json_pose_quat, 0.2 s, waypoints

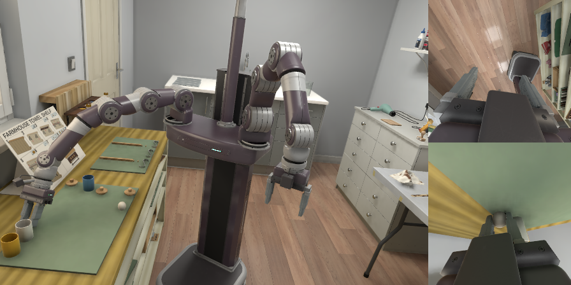R 670 -363 27, 51 13 -85, -24 97 0, 29. L 338 415 250, 0 0 -100, 0 -100 0, 94. Base. Camera 1152 579 739, -83 -43 -37, -50 86 10
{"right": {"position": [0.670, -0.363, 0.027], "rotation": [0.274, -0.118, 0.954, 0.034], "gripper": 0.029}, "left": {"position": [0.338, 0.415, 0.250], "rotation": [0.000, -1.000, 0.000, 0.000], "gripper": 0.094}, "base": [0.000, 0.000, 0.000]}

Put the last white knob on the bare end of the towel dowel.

{"right": {"position": [0.670, -0.363, 0.037], "rotation": [0.274, -0.117, 0.954, 0.034], "gripper": 0.000}, "left": {"rotation": [0.001, -1.000, 0.000, 0.000]}}
